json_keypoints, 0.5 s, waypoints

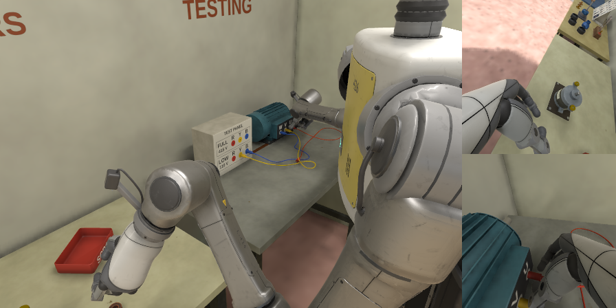R 236 -954 47, 56 -13 -82, -53 -82 -22, 10, tips 17 32 122, 18 69 124, 7 48 76, -11 45 68. L 543 185 225, 72 -39 -57, 1 -82 58, 9, tips 17 -33 122, 18 -69 123, 7 -47 80, -11 -44 71. Base. Camera 216 548 649, 20 -87 -45, -98 -20 -4
{"right": {"points": [169.2, -937.5, 145.4, 243.8, -941.4, 50.3, 228.1, -965.9, 43.7], "thumb": [16.6, 32.3, 122.4], "index": [18.4, 68.9, 124.1], "middle": [6.8, 47.7, 75.9], "ring": [-10.8, 44.9, 67.8]}, "left": {"points": [455.9, 232.5, 293.3, 542.7, 173.3, 233.6, 542.5, 197.2, 216.7], "thumb": [16.7, -32.7, 122.2], "index": [18.3, -69.1, 123.4], "middle": [7.1, -47.3, 79.8], "ring": [-11.2, -43.8, 71.0]}, "base": [0.0, 0.0, 0.000]}

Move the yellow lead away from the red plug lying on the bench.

{"right": {"points": [121.8, -890.1, 177.7, 203.5, -892.9, 88.6, 191.1, -918.7, 82.9], "thumb": [16.2, 32.5, 122.4], "index": [18.8, 69.2, 124.1], "middle": [6.6, 47.2, 80.4], "ring": [-10.8, 43.4, 70.7]}, "left": {"points": [455.8, 232.7, 293.4, 542.6, 173.4, 233.7, 542.3, 197.5, 216.6], "thumb": [16.6, -32.9, 122.1], "index": [17.7, -68.9, 123.2], "middle": [7.1, -47.7, 79.4], "ring": [-11.2, -43.7, 71.1]}, "base": [0.0, -0.1, 0.000]}
